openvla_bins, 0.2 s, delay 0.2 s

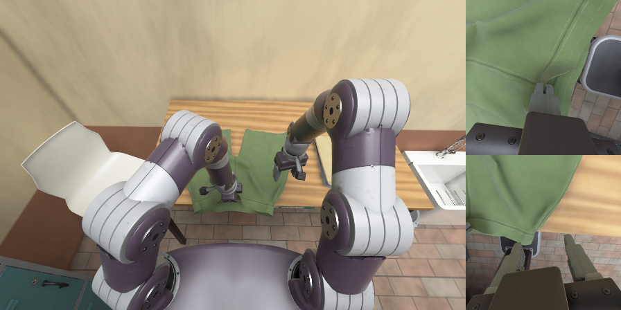R 193 73 751, 0 61 79, 97 -20 15, 62. L 1 159 822, 14 39 91, -1 92 -39, 2. Base. Camera 1608, 0 -60 -80

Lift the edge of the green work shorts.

128 128 128 128 128 128 168 128 138 126 136 132 125 0 128 128 128
